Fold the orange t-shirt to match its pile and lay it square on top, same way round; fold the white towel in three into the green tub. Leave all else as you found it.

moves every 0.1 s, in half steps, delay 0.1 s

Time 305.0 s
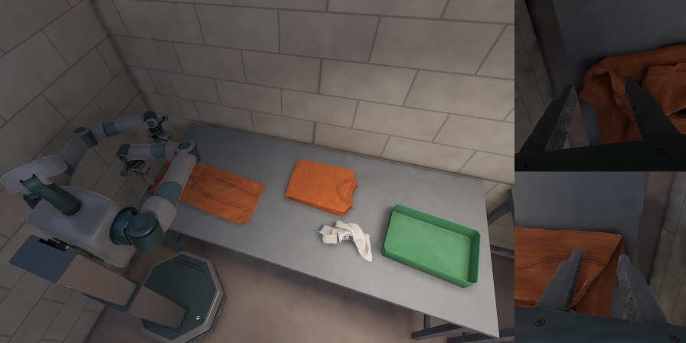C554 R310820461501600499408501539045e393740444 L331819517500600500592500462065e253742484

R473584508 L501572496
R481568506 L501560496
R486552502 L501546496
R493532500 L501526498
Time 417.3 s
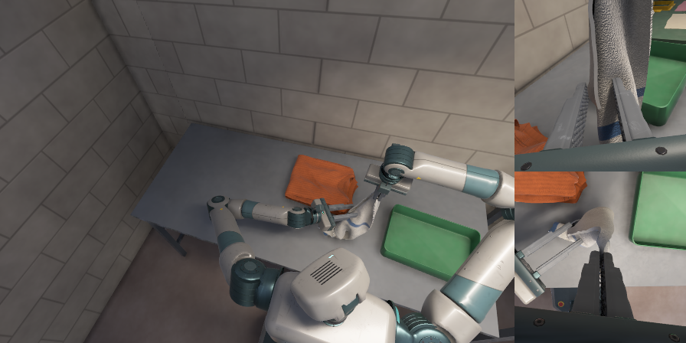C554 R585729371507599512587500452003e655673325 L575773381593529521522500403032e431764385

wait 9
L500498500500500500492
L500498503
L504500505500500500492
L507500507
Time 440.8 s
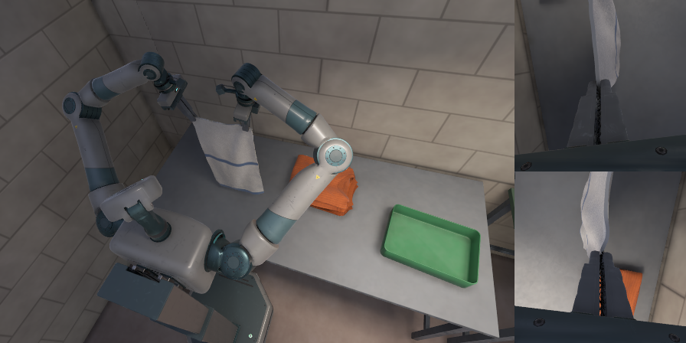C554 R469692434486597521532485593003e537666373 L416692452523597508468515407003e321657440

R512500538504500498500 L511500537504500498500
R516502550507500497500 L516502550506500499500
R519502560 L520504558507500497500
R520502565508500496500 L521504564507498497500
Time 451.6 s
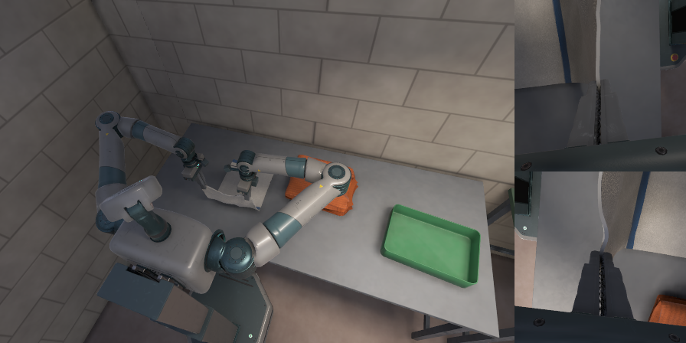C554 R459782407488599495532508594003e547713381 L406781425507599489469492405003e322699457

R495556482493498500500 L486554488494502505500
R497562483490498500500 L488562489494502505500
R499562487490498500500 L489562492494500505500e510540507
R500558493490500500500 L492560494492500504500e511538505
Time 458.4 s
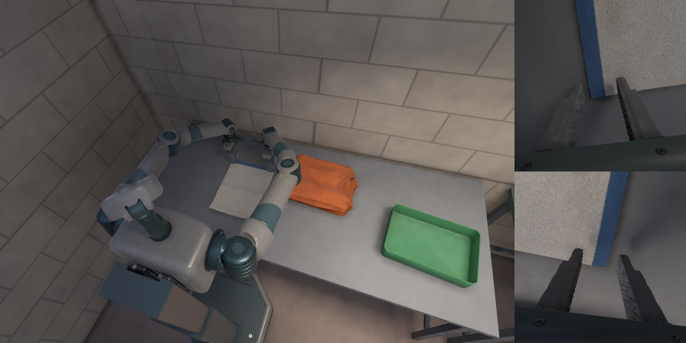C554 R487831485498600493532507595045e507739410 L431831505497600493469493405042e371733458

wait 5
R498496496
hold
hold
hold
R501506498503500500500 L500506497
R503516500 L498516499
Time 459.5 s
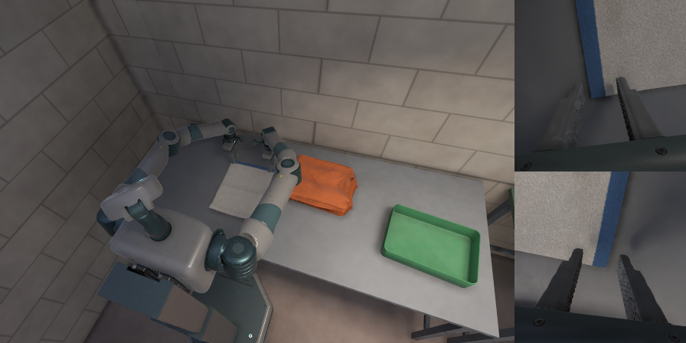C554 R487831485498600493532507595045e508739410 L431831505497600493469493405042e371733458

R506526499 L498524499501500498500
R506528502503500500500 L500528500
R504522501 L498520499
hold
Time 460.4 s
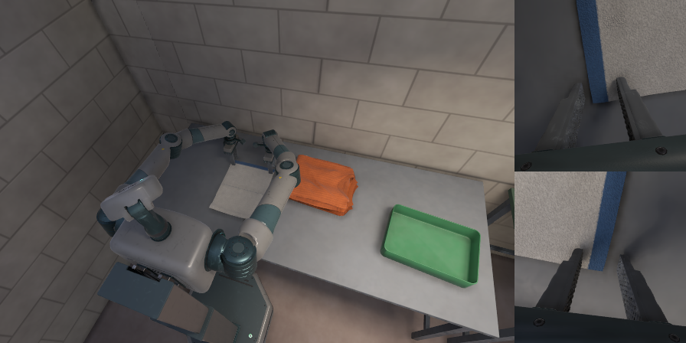C554 R488836486498600495532506595045e506741409 L431836505498600494469493405042e372737457

R500502497 L498502496
R500504497 L498504496
R500506497 L498508496
R500506497 L500508497
R501506496 L500508497
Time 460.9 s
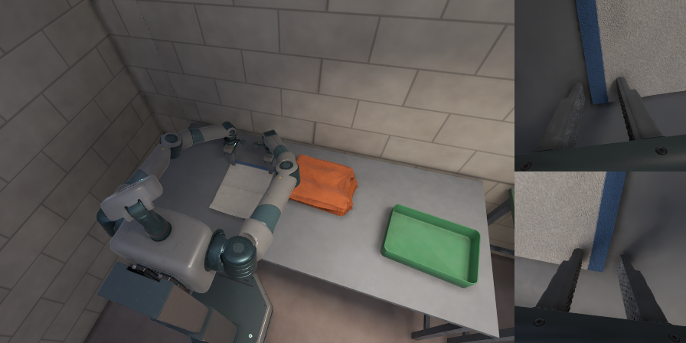C554 R488837486498600495532506595045e506742410 L431837505498600494469493405042e372738457

R499508494 L498506496
R499508494 L498506496
R499508494 L498506496
L498506496500500500503
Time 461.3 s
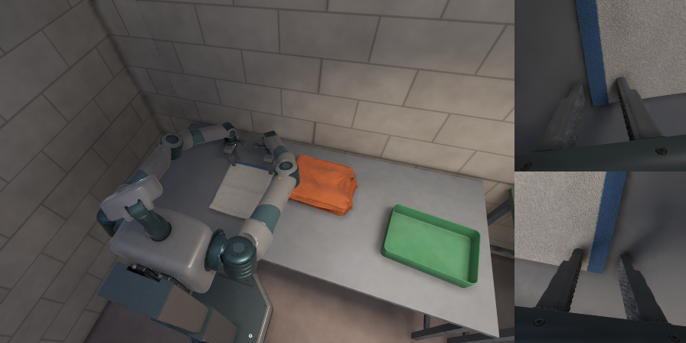C554 R488838486498600495532506595045e506743409 L431838505498600494469494405042e372738457

L498506496500502500503
hold
hold
L498506499500500500500
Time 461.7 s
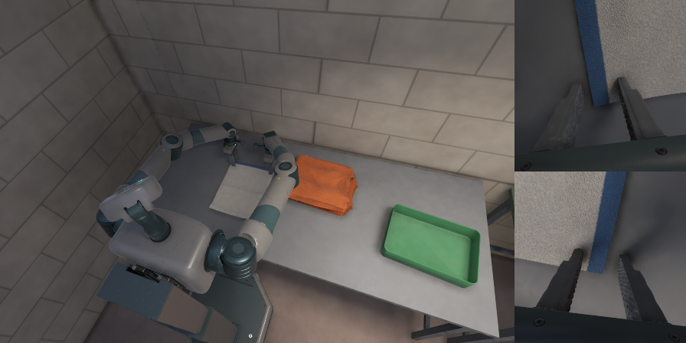C554 R488838485498600495532506595045e505743410 L431838505498600494468494405044e373739457

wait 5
R500506497501500498500 L500504497
R499506494 L498504496
R497504490 L497504493
R496504488497500500492 L495504489497500500492
R496504485 L495502487496500502500
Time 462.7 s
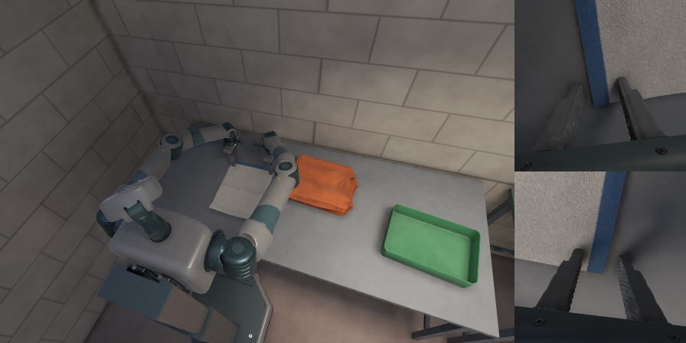C554 R487838485498600495532505595037e506743409 L431838505498600494468494405044e372738457

R496504485497500500493 L494502484494500501491
R496504485497500500500 L496502485494500501492
R496504485497500500493 L496504485493500503500
R496504485496500502500 L495504487493500503494
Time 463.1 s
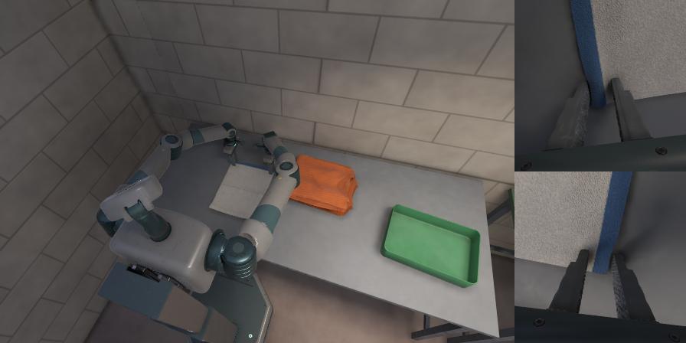C554 R487838484498600493532507595023e506743409 L431838504498600491468491406029e372739457

R496504488496500502495 L496504485493500503500
R496504488493500503500 L496504485493500503495
R495504487490500503495 L494504484489500505492
R495502482482500505500 L493502483484500506495
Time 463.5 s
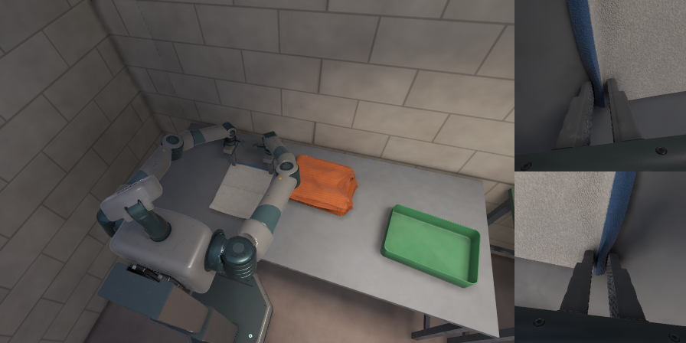C554 R487838482497600491532510594013e505743410 L430838502496599489468488406016e374740456

R494504484481500506494 L493502483484500506493
L494502484487500505500
R496504488490500503497 L495502487493500503497
R495504489 L495502489496500502500
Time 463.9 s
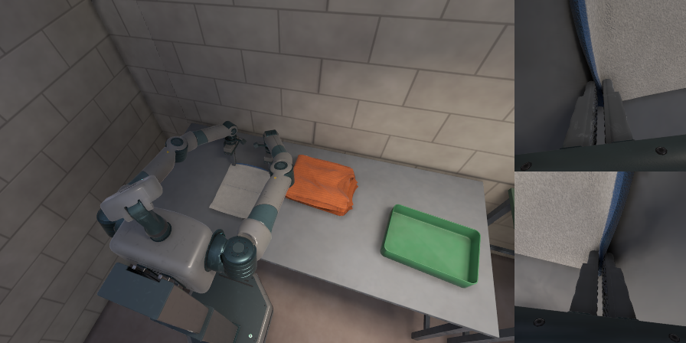C554 R486838481494598483531518593005e498744412 L430838501494598482469481407006e379742454

L497504490497500500497
hold
L497502493
hold
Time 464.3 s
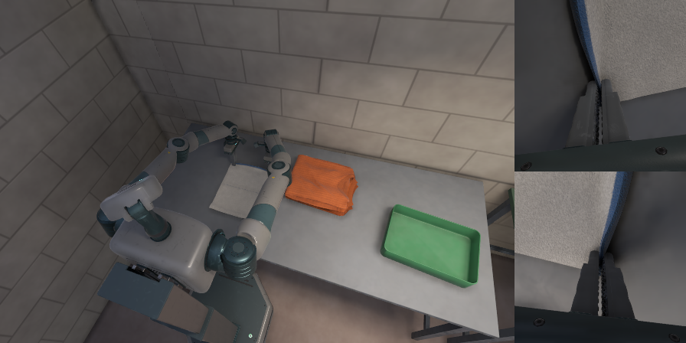C554 R486838481494598482532519593005e498745412 L430838501494598480469479407005e380742454

hold
L497504493
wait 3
L497502493
hold
hold
R494496491 L496494492
R492486490 L496484492503500500500
R492468487 L492468490
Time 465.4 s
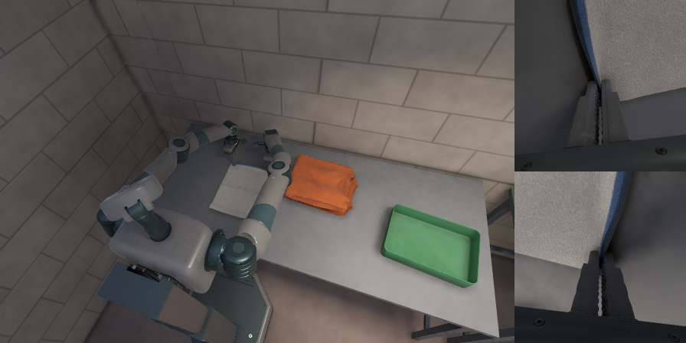C554 R486838481494598481531520593005e498744412 L430837500494598480469479407005e379742454

R492450484499498502500 L491450489
R490432476 L491434479
R488422465 L489422468
R485416458 L485418458e443442521
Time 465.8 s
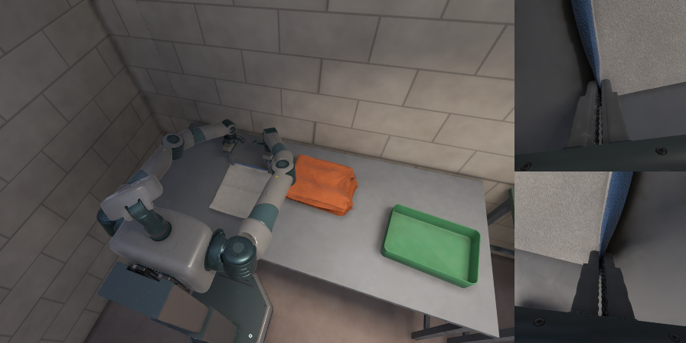C554 R485830479494598481531520593005e506739410 L428829498494598482469481407005e370735458

R483418451500500500500 L483416451
R482420449503500500500 L481420447503500500500
R483424444507500497500 L480424445507500497500
R481426440510500497500 L480426442510500497500
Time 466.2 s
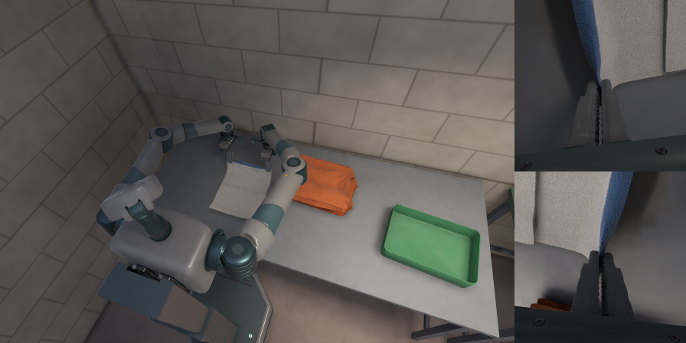C554 R483819473495598482531518593005e517731406 L426819492494598483469482407005e359725461

R479430436511500498500 L479430436511500495500
R478438433512502496500 L477438432511500495500e435448506
R478448431512502496500 L476448430513500495500e438450501
R476458427515500496500 L476458427513500495500
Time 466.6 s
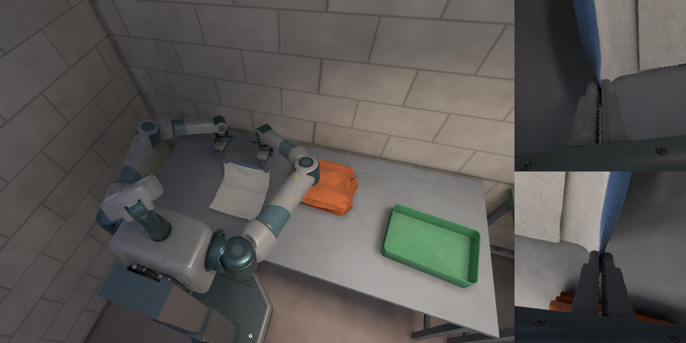C554 R480809464496599489531512594005e528724399 L423809483496599489468489406005e348716462

R476464422516500494500 L474464423516500494500
R474470418518500495500 L473472417516500494500
R473476417518500495500 L471476416519500494500
R473484417519500494500 L472484414519500494500
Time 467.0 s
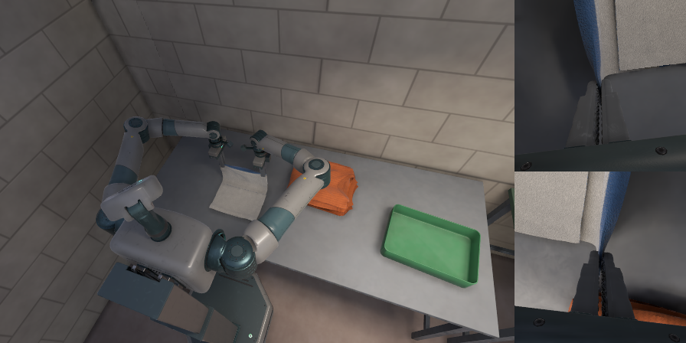C554 R475803451500600499531501595005e536721393 L419803471499600499468499405005e338711461

R473492417519500494500 L473492417520500492500
R473502417522500493500 L473502417520500492500e469490495
R473512417522500493500 L473512417523500492500
R473522417523500492500e513514485 L474522418523500492500
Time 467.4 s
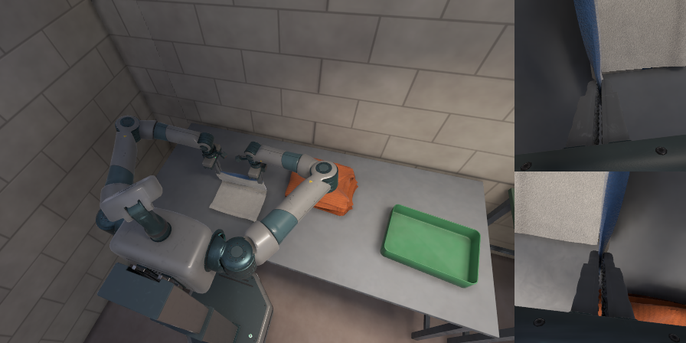C554 R471803439503599510531489594005e540720388 L415803458503599510469511406005e333708460

R473528420525500493500 L475528421523500492500
R474534426525500493500 L475534424523500492500
R476538430525500493500 L477538428523500492500
R477544432523500492500 L477546432523502492500
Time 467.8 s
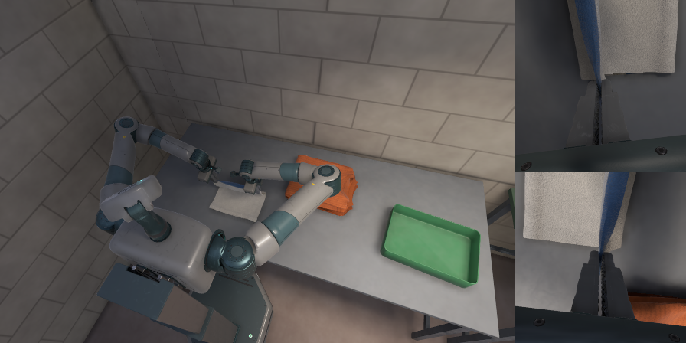C554 R468808427507597522531476592005e542725387 L411808447507597523469524408005e332713461

R477552435523500492500 L479552436523502492500
R479558439522500493500 L479560439523500492500
R480564442522500493500 L481564443523500492500
R482568449522500493500e474584502 L484568447522500493500
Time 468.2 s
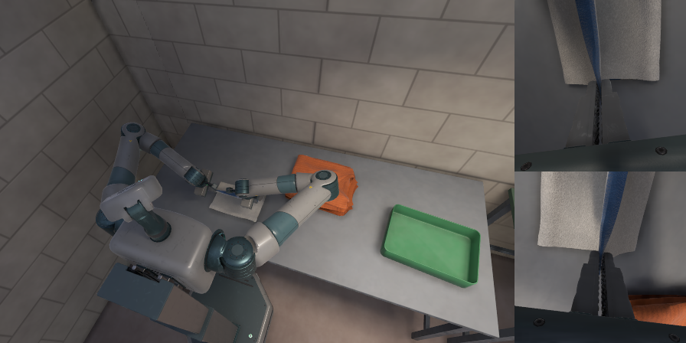C554 R465815419511594532529466589005e539736387 L408815439511594533470534411005e335725461

R485570452519500494500 L487568452519500494500
R486566461516500494500 L487566459516500494500
R487562466513500495500 L490562466513500495500e522578486
R491550474512500496500 L491552474512500496500
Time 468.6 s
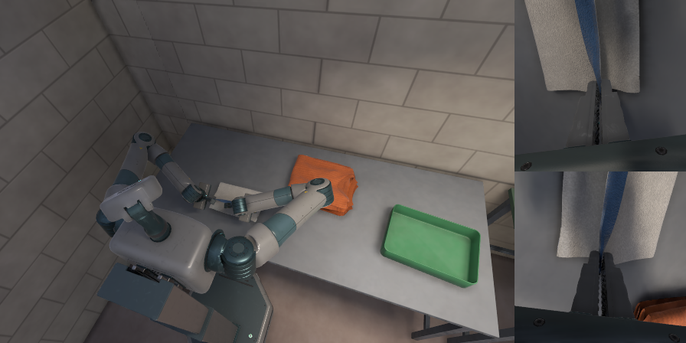C554 R462827412514590542528456585005e535748387 L406827431514590542471545415004e340739459

R494540481 L494540484510500497500
L496524488
R497512493503500500500
L498504496
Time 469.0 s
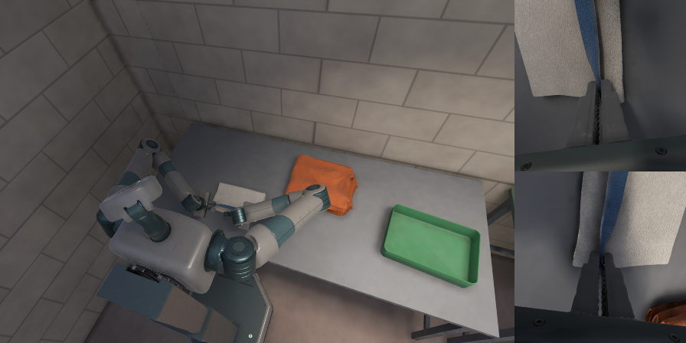C554 R462832409515588545528453584005e534754385 L405832429515588546472548417004e341745458

hold
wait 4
R500500500 L500498500
R502500501 L500500500
hold
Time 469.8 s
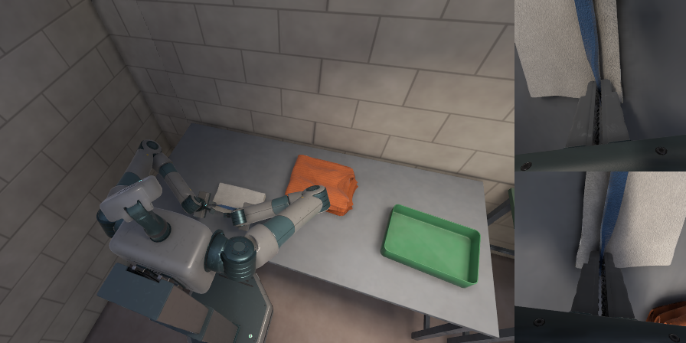C554 R462832410515588545528453584005e534754385 L405832429515588546472548417004e341746458

hold
hold
hold
R497498498492500501510 L500498497490500503510
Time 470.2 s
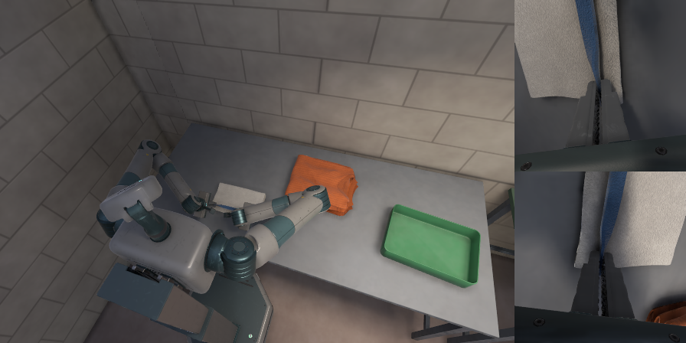C554 R462832410515588545528453584010e534754385 L405833430515588546472548417004e341746458

R497496498484500506513 L499496494483500507513
R495496497475500507500 L500496493474500509500
R496496495471500509509 L498496489471500509509
R495496494470500511500 L498496489469500510500
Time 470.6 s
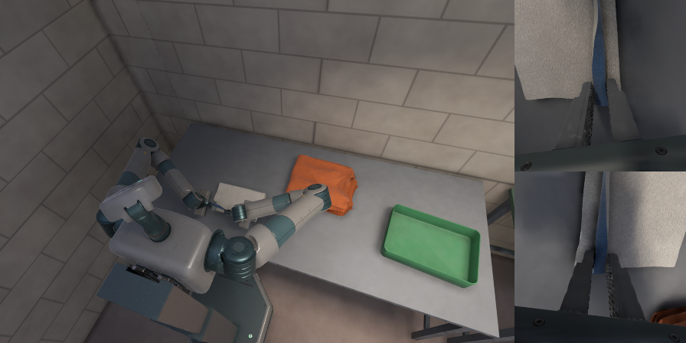C554 R461832410512593534529464589027e535750386 L405832429511593534470536412026e339741459

R494496491470500511511 L498496486469500510511
R494496488470502511500 L498496486469500510500
R494500484470500511516e509468504 L496498485469500510517e490462503
R493508483475500507500 L495506482475500507500e495476504
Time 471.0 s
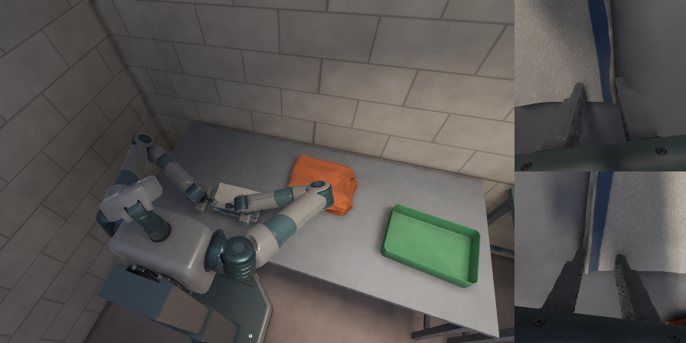C554 R461832408507597521531478592054e537745386 L405832427507598521469522408055e337735460

R494516481484500506500 L495514482484500506500
R496516485490500503500 L494516484
hold
hold
